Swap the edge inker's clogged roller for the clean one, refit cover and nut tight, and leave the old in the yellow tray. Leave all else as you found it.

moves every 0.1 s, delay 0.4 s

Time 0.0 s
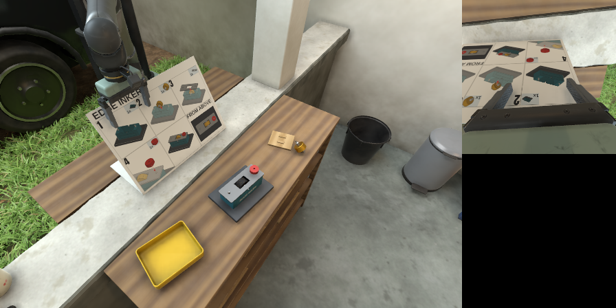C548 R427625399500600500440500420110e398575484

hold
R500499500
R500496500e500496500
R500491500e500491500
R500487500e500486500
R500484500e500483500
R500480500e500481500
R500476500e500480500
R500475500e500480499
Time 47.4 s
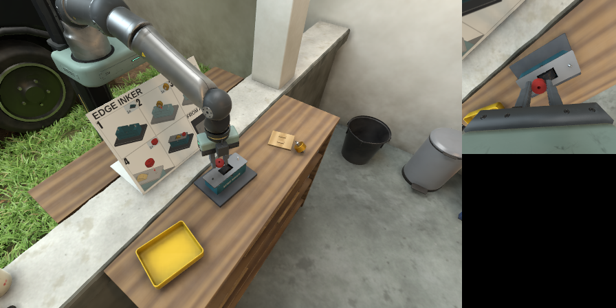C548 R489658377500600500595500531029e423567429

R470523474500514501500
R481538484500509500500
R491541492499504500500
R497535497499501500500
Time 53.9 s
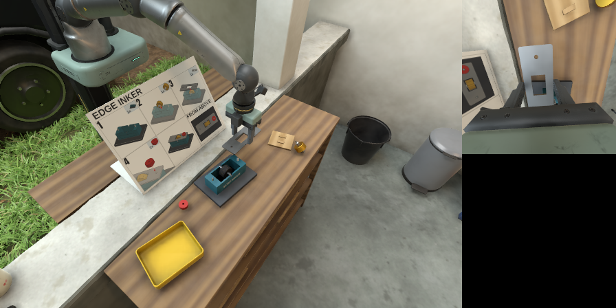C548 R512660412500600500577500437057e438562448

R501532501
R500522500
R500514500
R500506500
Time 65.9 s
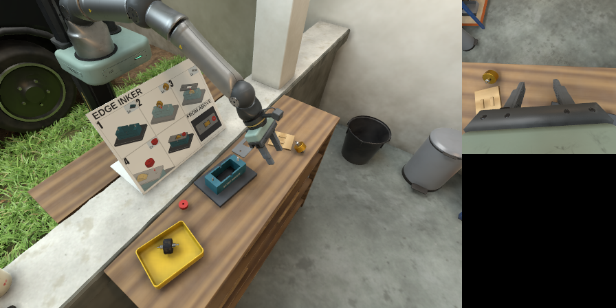C548 R538658389549583473451500413056e441569448

B500544500
B500533500
B500518500
hold
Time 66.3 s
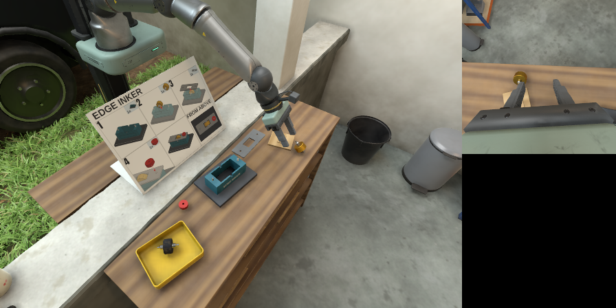C548 R553658408549583473451500413056e455569466

hold
hold
hold
hold
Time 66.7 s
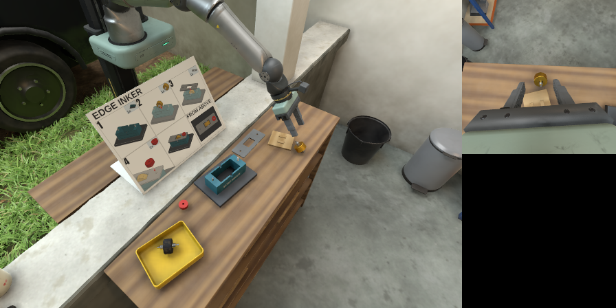C548 R561658418549583473451500413056e464569479

hold
R501508500499500499500
R501516500498500497500
R501522500498500496500
R502522500498500496500
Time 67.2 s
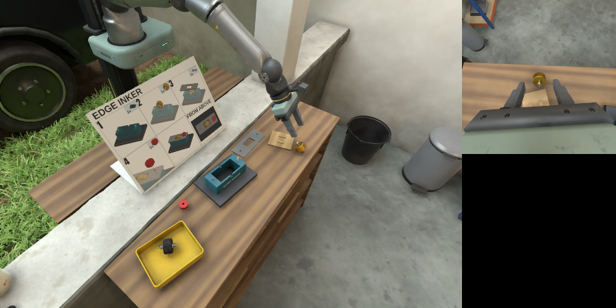C548 R560658418549583473451500413056e464569478

R502520500498500497500
R501513500498500497500
R500506500
R500502500
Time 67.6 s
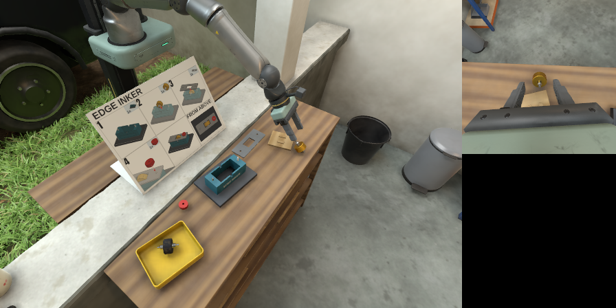C548 R560664418552580471451500413056e464572478

hold
hold
R503505498499498498492
R507510496498497496500
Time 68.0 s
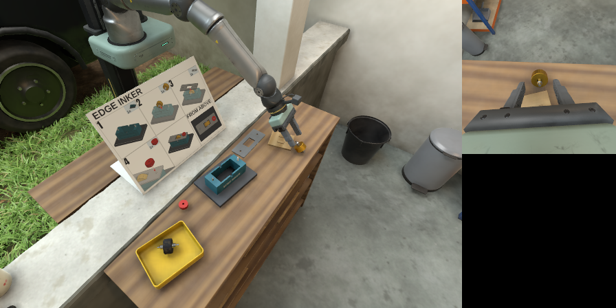C548 R561671418555578469451500413056e464576477

R509514494
R511513495499499498500
R509512496
R506509496
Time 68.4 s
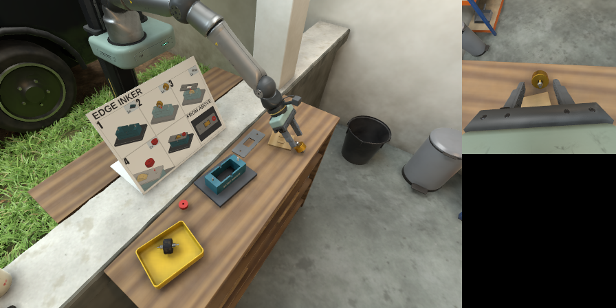C548 R562672417557576469453500412048e464578476

R504504498
hold
hold
hold
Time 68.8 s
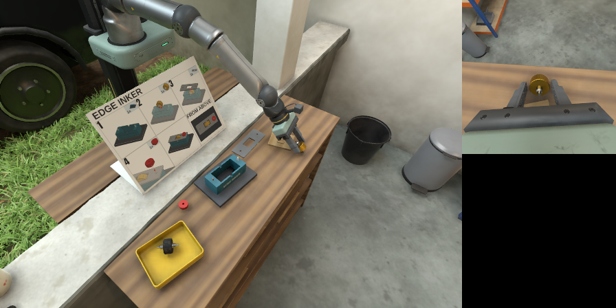C548 R566678415559574469454500411048e464589476

R500500500500500500460
R500500500500500500460
R500500500500500500461
hold
R500494500
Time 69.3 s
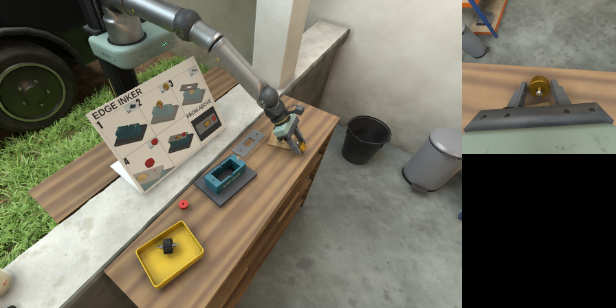C548 R566678414559574469454500411048e464592476

R500483501
R497478506502506502500
R490483516506515505500
R485490523508522506500
